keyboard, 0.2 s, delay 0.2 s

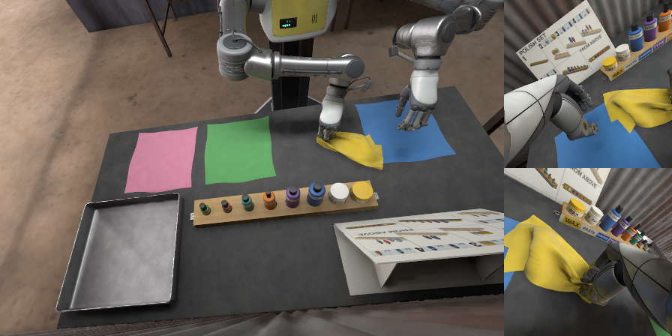R 190 742 533, -1 100 -3, -37 -3 -93, 0, tips 16 36 133, 23 50 134, 7 53 135, -12 51 131. L 382 637 501, -9 100 -1, 1 1 100, 35, tips 14 -26 134, 25 -76 135, 7 -76 136, -11 -77 131. Base. Camera 759, -11 86 49, 99 12 0

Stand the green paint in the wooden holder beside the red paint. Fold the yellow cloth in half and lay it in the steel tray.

R> r4
